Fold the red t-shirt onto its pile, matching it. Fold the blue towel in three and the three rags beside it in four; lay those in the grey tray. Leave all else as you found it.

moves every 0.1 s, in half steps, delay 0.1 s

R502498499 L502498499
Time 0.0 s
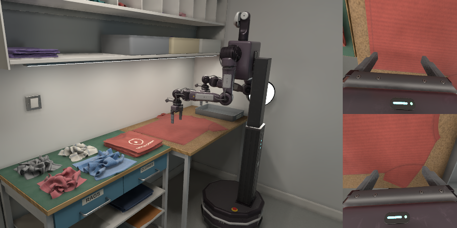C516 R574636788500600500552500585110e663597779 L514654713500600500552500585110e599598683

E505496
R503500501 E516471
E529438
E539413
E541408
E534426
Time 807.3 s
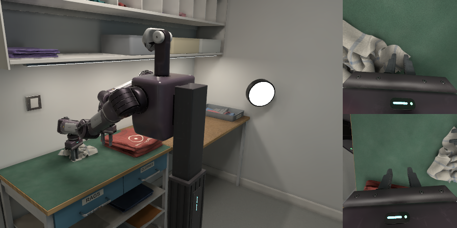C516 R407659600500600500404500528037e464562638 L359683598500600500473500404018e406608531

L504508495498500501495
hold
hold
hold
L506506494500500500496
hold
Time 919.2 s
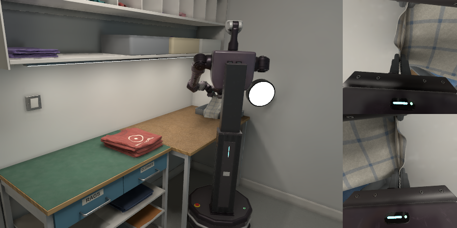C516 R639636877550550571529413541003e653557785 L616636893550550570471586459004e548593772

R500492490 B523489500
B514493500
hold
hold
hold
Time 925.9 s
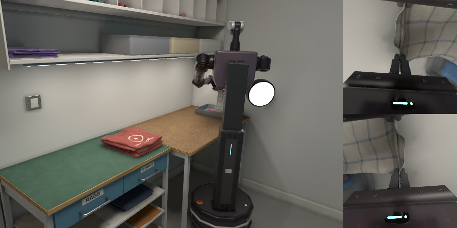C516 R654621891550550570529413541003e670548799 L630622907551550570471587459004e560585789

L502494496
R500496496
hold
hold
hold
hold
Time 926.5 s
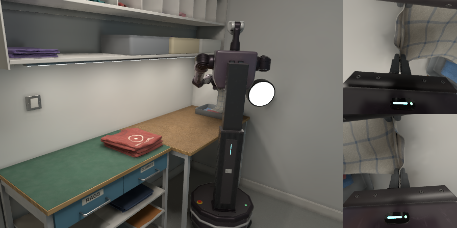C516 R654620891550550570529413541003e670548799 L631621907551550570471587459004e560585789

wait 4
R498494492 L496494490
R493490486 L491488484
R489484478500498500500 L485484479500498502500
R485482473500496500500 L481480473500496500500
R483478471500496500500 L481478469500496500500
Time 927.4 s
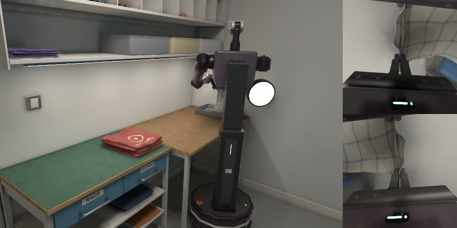C516 R652618888549550571529413541003e671547799 L628618904550550571471586459004e557588787

R481478469500496500500e500486504 L479476467502496500500
R479476469500496500500e496486500 L477476467502494500500
R479478469500496500500e498490500 L477478467500494500500
R479482467500496500500 L477480467500496500500
R481486467502496500500 L477486465500496500500
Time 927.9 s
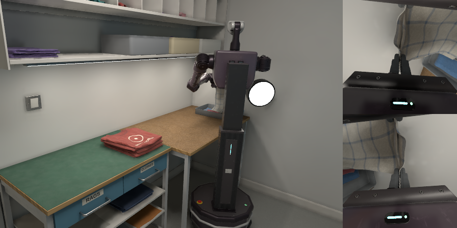C516 R646612880546550573527414542003e673543799 L622612895546550573473587458004e548594781

R479488467502496500500 L476488463500496500500
R479488467500496500500 L476488463500496500500
R477488465500496500500e488490500 L474488463500496502500
R477490465500496502500e474464499 L476490461500496502500e483514475
R477494465500496500500e462452496 L476492461500494500500
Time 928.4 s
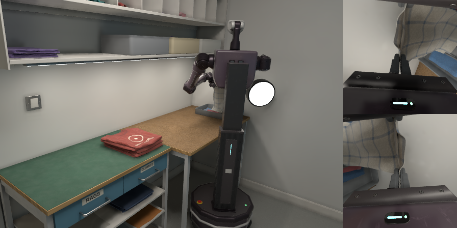C516 R639609872543550575525413543003e672541799 L615609886543550575475587457004e540597774

R479496465500496500500e462460496 L474496463
R481494469e468466493 L477494469500496500500
R487498475498498500500e474478495 L483500473
R491496482e480486497 L489496480
R493500486500498500500e490492496 L493498486
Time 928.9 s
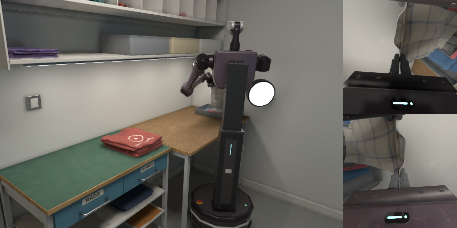C516 R634609864540550577523413544003e663530798 L608608877540550577477587456004e535601766

Re494496498 L498498492500498500500
R502498496
hold
hold
hold
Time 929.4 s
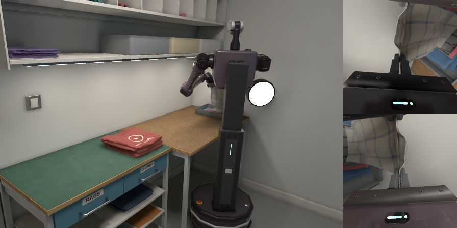C516 R633609863540550577523413544003e661529798 L608608876540550577477586455004e534601764

hold
hold
L504500498
hold
hold
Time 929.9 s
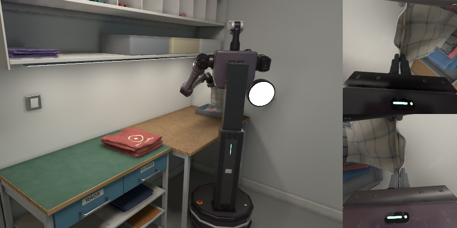C516 R633609863540550577523413544003e661529798 L608609876540550577477586455004e534601764

L502498498
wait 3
R502494496 L502494498
R502482496e500486500 L502480498e502484504
R502464498e500470500 L502464496e502466504
R502452496e502458500 L502452496e502456506
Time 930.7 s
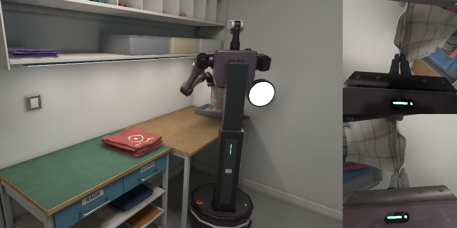C516 R633606864540550577523413544003e661527797 L608606877540550577477587455004e534600765

R504448496e504456500 L502448496e504456508
R504452496e502458500 L502450498e504458506
R502458498e500462500 L502458498e504458504
R502466498e498466500 L502466498e502458502
R502478498e498476502 L502478498e500466500
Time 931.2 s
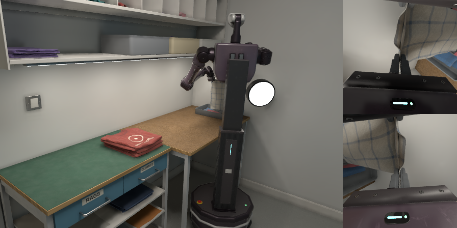C516 R633593863540550577523413544003e662515797 L608593877540550577477587455004e534588765

hold
hold
hold
hold
hold
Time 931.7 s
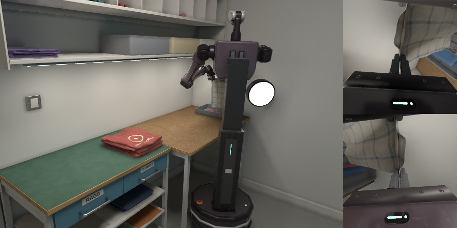C516 R633592864540550577523413544003e661512798 L608592877540550577477587455004e534584765

hold
hold
hold
hold
hold
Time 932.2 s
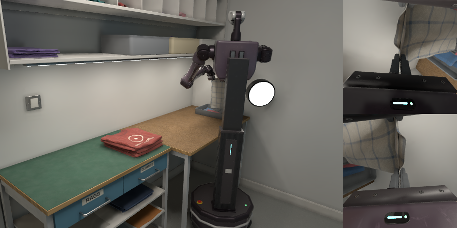C516 R633592863540550577523413544003e661512798 L608592877540550577477587455004e534584765

hold
hold
hold
hold
hold
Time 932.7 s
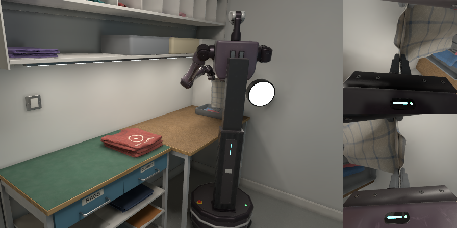C516 R633592863540550577523413544003e661512798 L608592877540550577477587455004e534584765

hold
hold
hold
hold
hold
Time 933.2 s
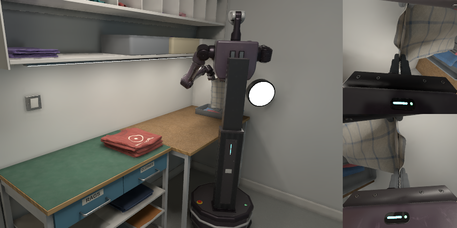C516 R633592863540550577523413544003e661512798 L608592877540550577477587455004e534584765

hold
hold
hold
hold
hold
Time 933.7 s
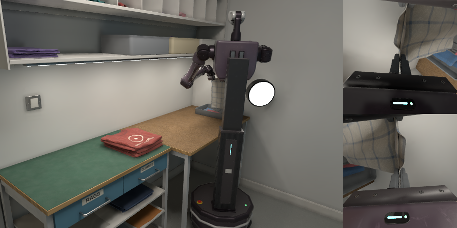C516 R633592863540550577523413544003e661512798 L608592877540550577477587455004e534584765

hold
hold
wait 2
R500496492500498500500 L498496492
R496494488 L493494486502498502500
R491490484500496500500e494486496 L487490481502494502500
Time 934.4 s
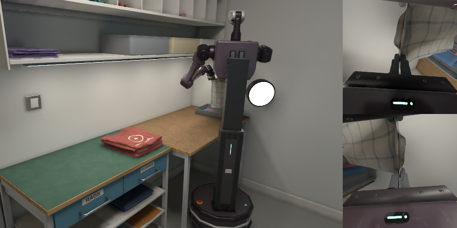C516 R633592863539550577522413545003e661511798 L608592876540550577477586455004e533584764

R487488481500494500500e494484496 L485488477500494500500
R487488481500494502500e494484496 L483488475500494500500
R489490482500496502500e494486496 L485488479500494500500
R493492486500496500500e492488496 L489492484500496500500
R496496490e492490496 L494494488
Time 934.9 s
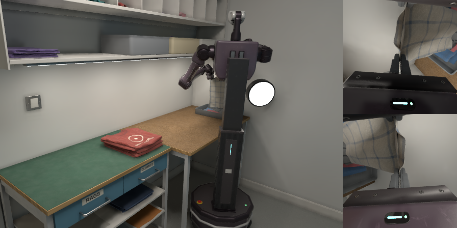C516 R629589859535550579521413546003e660507796 L603589871536550579479587455004e530585760

Re492494496 L498496492500498502500
hold
L504498498
hold
R504498496
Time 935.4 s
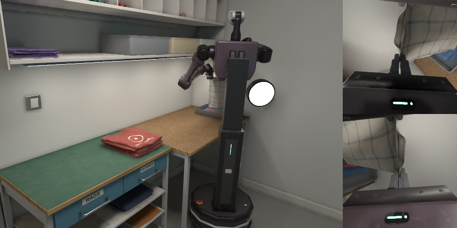C516 R628589858535550579520414546003e658505796 L602588870534550579480586454004e529585759

hold
hold
hold
hold
B496501500
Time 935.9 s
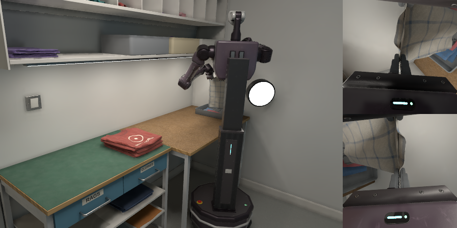C516 R628589858535550579520414546003e658505796 L602588870534550579479586454004e529585759

B486506501
R502496494 L500496494502500500500 B472512503
B459516504
B452519505
R495492484502500500500 B450520506
